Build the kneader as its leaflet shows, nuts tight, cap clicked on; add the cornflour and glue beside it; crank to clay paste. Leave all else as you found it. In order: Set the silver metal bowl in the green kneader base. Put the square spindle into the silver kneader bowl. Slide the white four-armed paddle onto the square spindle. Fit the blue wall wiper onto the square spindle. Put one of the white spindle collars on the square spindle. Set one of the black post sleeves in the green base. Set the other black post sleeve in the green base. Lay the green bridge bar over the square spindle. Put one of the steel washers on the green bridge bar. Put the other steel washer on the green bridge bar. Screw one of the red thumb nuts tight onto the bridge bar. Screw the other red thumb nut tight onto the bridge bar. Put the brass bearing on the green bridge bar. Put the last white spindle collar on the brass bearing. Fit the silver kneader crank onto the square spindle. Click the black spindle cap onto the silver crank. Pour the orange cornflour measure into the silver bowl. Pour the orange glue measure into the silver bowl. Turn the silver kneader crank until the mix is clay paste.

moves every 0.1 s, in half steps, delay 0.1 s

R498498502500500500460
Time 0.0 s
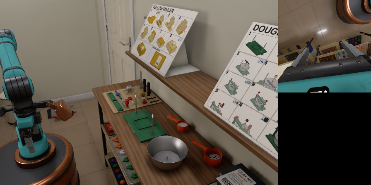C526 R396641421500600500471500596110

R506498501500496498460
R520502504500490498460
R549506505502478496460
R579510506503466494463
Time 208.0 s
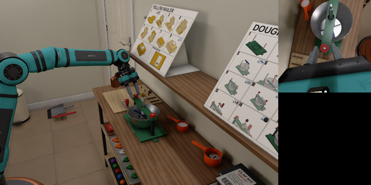C526 R492648531536587465430500429042

R480468542504486502504
R482496562504470504500
R488526580506456503500
R498550601504442504500
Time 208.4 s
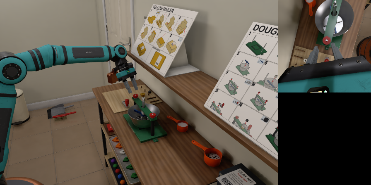C526 R489646540539588472440500420042

R506564618504432502500
R519568631504426498500
R529568632501424494500
R539566633499424494500
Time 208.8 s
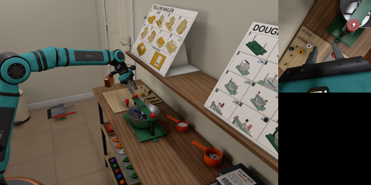C526 R491657560546588490476501403046

R541564631500426496500
R542558618500434498500
R536552603500442500500
R528538580500456500500
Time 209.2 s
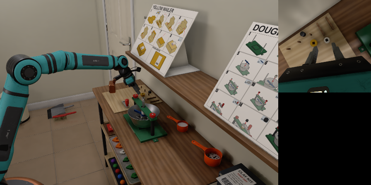C526 R498668581548587507515500401046

R518526557500468500500
R509512531
hold
hold
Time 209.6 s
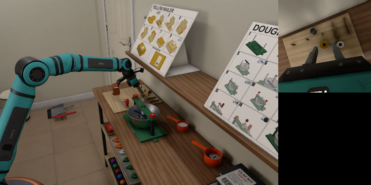C526 R500672588547587514528500404046

R500498498502498500500
hold
hold
R500496498500500500500
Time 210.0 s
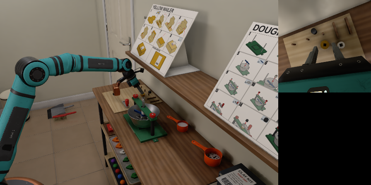C526 R500672588546587515529501404046

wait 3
R506506499
R514514501500498500500
R518522502
R518520504
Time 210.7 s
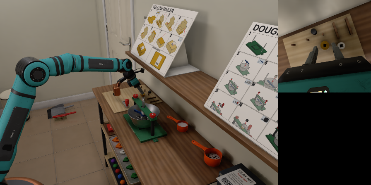C526 R501673589546587515529500404046

R512512503500498500500
hold
hold
hold
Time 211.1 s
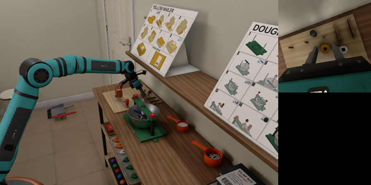C526 R504676589546588515530500405046

R498496498500500500460
R498496498500500500460
R498496498500500500465
hold
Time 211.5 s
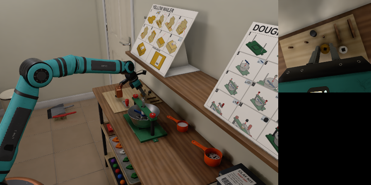C526 R503676589546588515530500405031

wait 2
R500482496500500498500
R495470490
R485460473500506498500
R471458453500512500500
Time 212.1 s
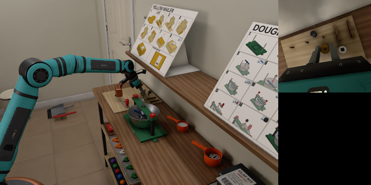C526 R503673588547587514530500405031

R457454426500520500500
R444448405500524500500
R439440389500528500500
R438438383500530500500
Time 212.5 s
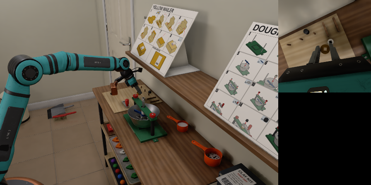C526 R495665575548587509518500402031

R446434381500530500500
R454430380500530502500
R466424379500530502500
R476420378500528502500
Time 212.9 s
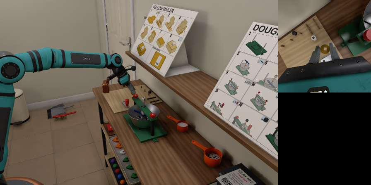C526 R488654555549587501501501400031

R488416379498528500500
R498414380498526500500
R512416380498526500500
R524422377500526500500
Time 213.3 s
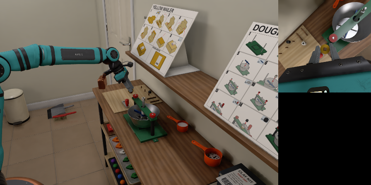C526 R487641535548587494486500401031

R540440376500528500500
R554456376500528500500
R565480385500526500500
R570496397498522500500
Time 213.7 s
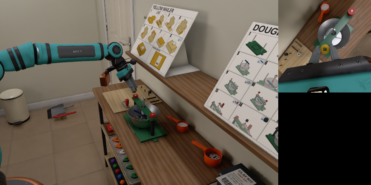C526 R495633516546588487471501404031

R560506420498518500500
R547508445
R525504469500506498500
hold
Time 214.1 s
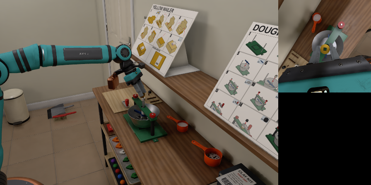C526 R504635505545588483464500407031

hold
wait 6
R500498500
hold
hold
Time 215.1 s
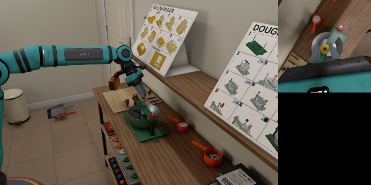C526 R505635505545587482464500407031

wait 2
R498500498500502500500
R498504498
R500508498
R500510498500500502500
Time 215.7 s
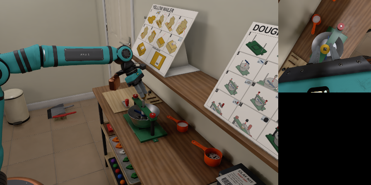C526 R505635505545587482463500407031

R500510496
R498512498
R498512498
R498510498
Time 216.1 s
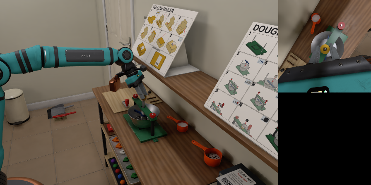C526 R505638505544588482463500407031

R498510498
R498510498
R498512498
R498512498
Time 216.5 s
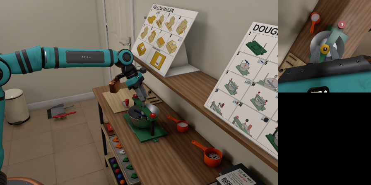C526 R505640505544588482463500407031

R498512498
R498510498
R498510498
R498510498
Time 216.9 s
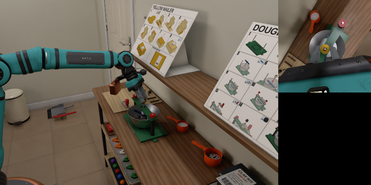C526 R505643505544588482463500407031

R498512498
R498512498
R498512498
R498512498
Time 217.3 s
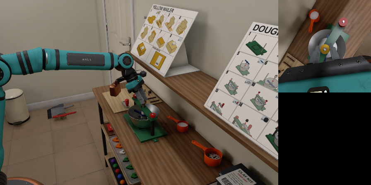C526 R505645505544588482463500407031

R498512498
R498510498
R498510498
R498510498
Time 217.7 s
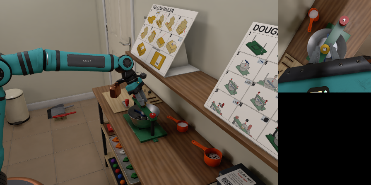C526 R505647505544588482463500407031

R498512498
R498510500
R498508498
hold
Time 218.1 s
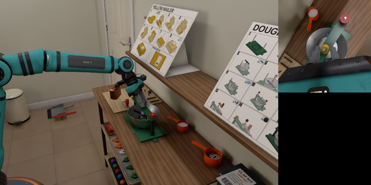C526 R505650505544588482463500407031

hold
hold
hold
R500498500500500500515
hold
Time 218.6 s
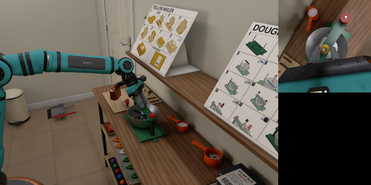C526 R505650505544588482463500407031

hold
R498498498
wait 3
R492484501
R484470506
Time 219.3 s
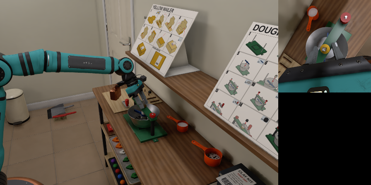C526 R505650505544588482463500407046

R469450513
R456442522500500498494
R440456542498502498500
R427476559496502498500
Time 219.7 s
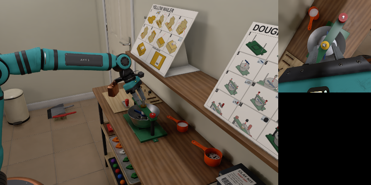C526 R500643507545588482463500407040

R417500578494504499500
R414512591494504499500
R426522602491504495500
R440528610491506493500
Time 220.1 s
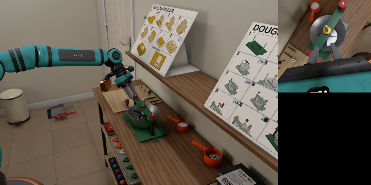C526 R486643520545586478461497408040

R465534616489506489500
R486540620488508485500
R504544620488510485500
R518548619490510485500
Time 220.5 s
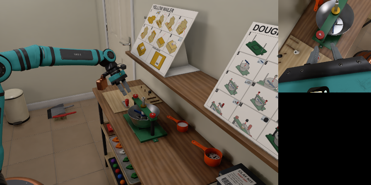C526 R481649539550581471457494410040

R533552615497512490500
R545556608504514496500
R558562601510516503500
R569564592515516509500
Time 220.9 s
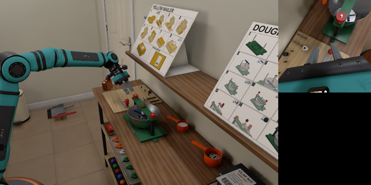C526 R486658559552578465450495414040

R572562579519516512500
R569556566519516514500
R555542549515514513500
R540530534511510509500
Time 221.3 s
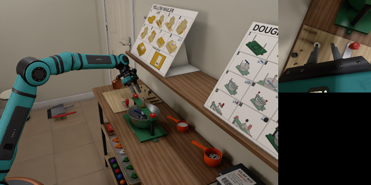C526 R497669572542585468442499419040

R522514520
R509504507504502502500
hold
hold
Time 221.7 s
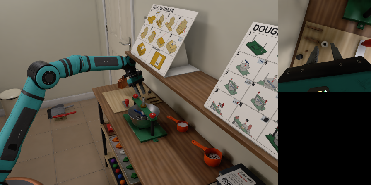C526 R501672576538587470439500421040

hold
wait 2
R503504494
R507514491500502500500
R511522489500504500500
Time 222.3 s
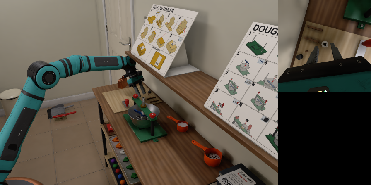C526 R501672576538587470439500421040

R511526489
R509524489
R507518489
R505510493
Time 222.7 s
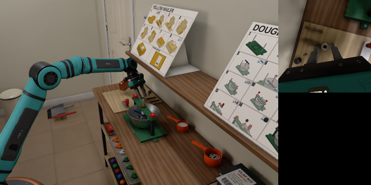C526 R503677574538587470438500422040

hold
R500498498
hold
R498496498500500500460
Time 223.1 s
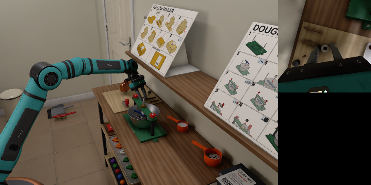C526 R504678574538587470438500422040

hold
hold
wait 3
R498482496
R491470493
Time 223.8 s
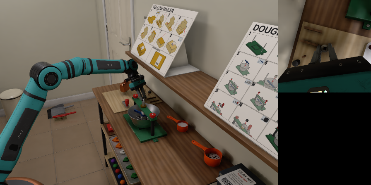C526 R504678574538587470438500422023

R472460485502492500500
R449458473502484500500
R422454459500474498500
R406444445500468500500
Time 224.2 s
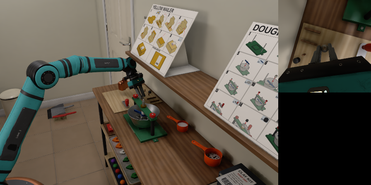C526 R499673571540587472442500419023

R407432429500466500500
R423422413500466502500
R456412400500470502500
R489408393500476502500
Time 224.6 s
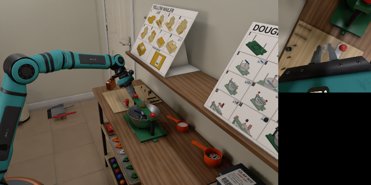C526 R485662560545587480459500409023

R515406390500480500500
R529406389500484500500
R537412386500484498500
R542420379500486500500
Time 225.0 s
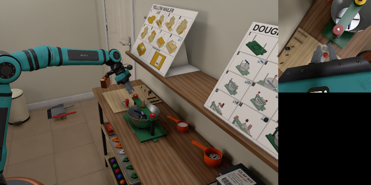C526 R488647542546588486470500405023

R548436375500488498500
R552452370498490500500
R554472372498492498500
R552488378500494500500
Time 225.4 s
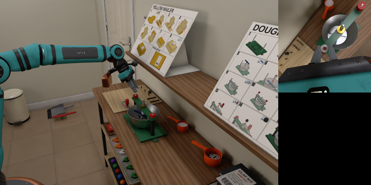C526 R496637522547588489477500403023

R545498401500496498500
R531502427
R518502458
R506500481500500500500
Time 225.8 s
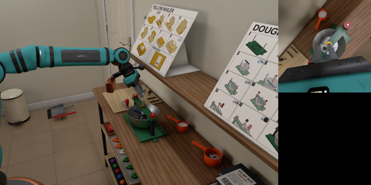C526 R504637506548587491480500402023

hold
hold
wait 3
R500500498
R500504498
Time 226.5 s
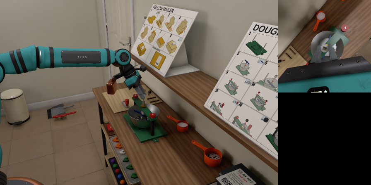C526 R504637505548587491480500402023

R500508498498500500500
R500512498
R498512498
R498512498
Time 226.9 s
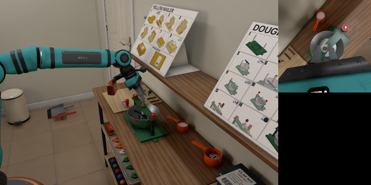C526 R504639505548587490480499402023

R498512498
R498512498
R498512498
R498512498
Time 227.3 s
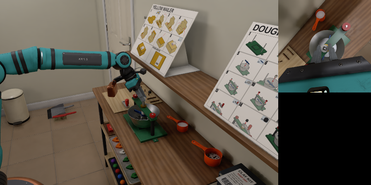C526 R504642505548587490480499402023

R498512498
R498512498
R498512498
R498512498
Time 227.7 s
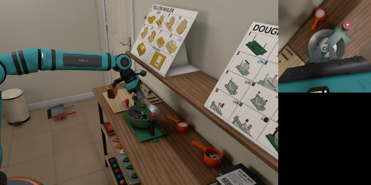C526 R504644505548587490480499402023

R500512498
R500512498
R498512498
R498512498
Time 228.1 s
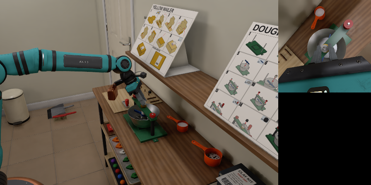C526 R504647505548587490480499402023

R498508498
hold
hold
hold
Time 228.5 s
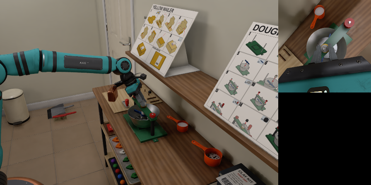C526 R504648505547587490480499402023

R498498498500500500517
hold
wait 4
R492484501
R484470504
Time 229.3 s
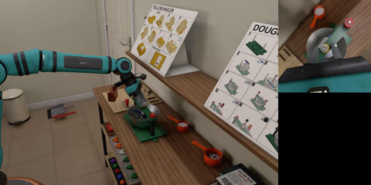C526 R504648505547587490480499402040

R471450509502502500500
R460444518504506502503
R449456535508514503500
R441478556513522507500
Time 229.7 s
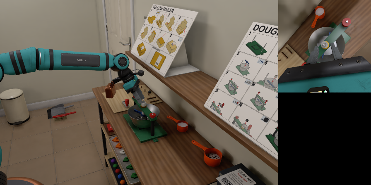C526 R500641507547588490478500402043

R431502577519534508500
R425516594521542510500
R428530604517548510500
R434542609511548511500
